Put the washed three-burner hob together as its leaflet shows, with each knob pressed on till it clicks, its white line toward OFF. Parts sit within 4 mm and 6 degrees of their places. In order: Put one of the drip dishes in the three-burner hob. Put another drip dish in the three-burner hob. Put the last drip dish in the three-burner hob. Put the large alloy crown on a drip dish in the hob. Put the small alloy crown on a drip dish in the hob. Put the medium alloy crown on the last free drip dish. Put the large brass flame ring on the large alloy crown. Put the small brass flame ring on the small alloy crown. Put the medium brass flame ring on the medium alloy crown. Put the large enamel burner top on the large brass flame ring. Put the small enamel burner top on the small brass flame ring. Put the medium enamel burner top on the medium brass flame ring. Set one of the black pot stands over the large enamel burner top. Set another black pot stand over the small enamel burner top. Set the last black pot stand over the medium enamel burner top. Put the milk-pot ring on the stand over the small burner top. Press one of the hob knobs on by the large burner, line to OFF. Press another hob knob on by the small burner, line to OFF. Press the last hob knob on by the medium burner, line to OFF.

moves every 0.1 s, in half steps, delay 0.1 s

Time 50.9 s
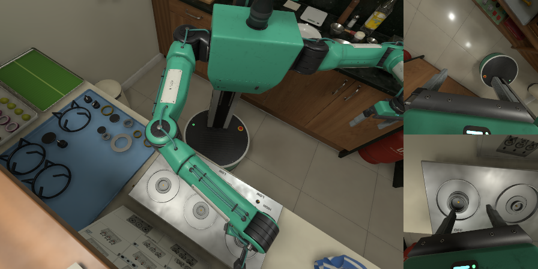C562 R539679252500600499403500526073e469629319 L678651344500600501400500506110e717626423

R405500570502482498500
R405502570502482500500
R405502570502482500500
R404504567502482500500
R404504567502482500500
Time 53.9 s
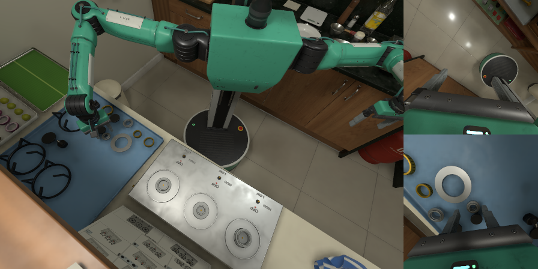C562 R399695350500600500421500438053e397616440 L678651344500600501400500506110e717626422

hold
hold
hold
hold
R502498500
hold
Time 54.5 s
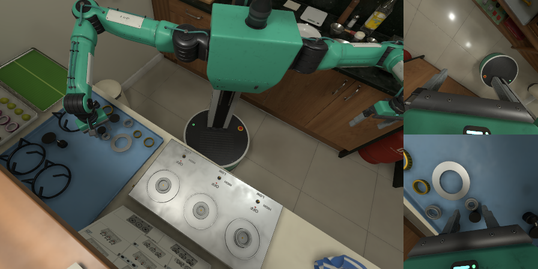C562 R399696350500600500421500438053e397616440 L678651344500600501400500506110e717626422

hold
hold
R500518500500498502500
R498538498
R498544498
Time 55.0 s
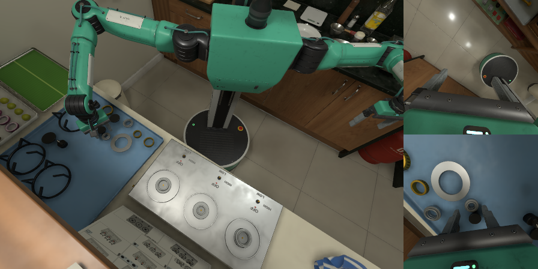C562 R399700350500600500422500438053e396617438 L678651344500600501400500506110e717626422

R498536502
R499524504
R500512502
hold
hold
